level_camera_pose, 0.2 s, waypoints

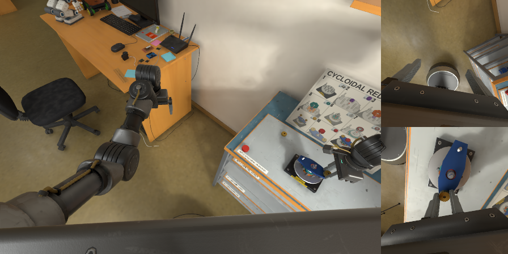R 540 665 223, 0 100 0, 26 0 97, 24. L -150 621 494, 0 100 0, 100 0 5, 110. Base. Camera 769, 0 83 55, 100 0 0
R635666306500600500526500597024 L463655373500600500600500505110 B500500500

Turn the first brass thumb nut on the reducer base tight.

R635666306499600501572500569000
